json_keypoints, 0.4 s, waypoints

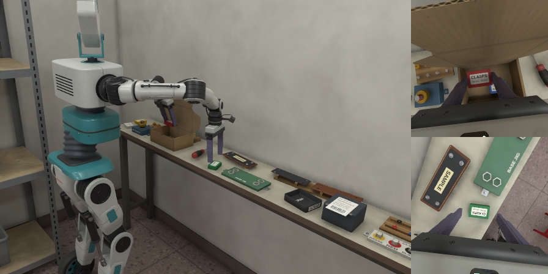R 486 -385 861, 2 -5 -100, -95 -32 0, 104. L 547 40 920, 36 0 -93, 0 -100 0, 69. Base. Camera -645 -1425 1518, 67 66 -34, 71 -70 4
{"right": {"points": [483.8, -378.8, 981.2, 544.5, -365.0, 861.4, 427.3, -404.9, 861.3]}, "left": {"points": [503.9, 39.6, 1032.2, 547.0, -4.5, 920.1, 546.8, 84.4, 920.3]}, "base": [0.0, 0.0, 0.000]}

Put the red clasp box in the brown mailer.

{"right": {"points": [484.2, -379.0, 960.9, 544.9, -365.1, 841.1, 427.7, -405.1, 841.0]}, "left": {"points": [507.7, 40.1, 987.9, 550.6, -2.2, 875.7, 550.5, 83.0, 875.9]}}
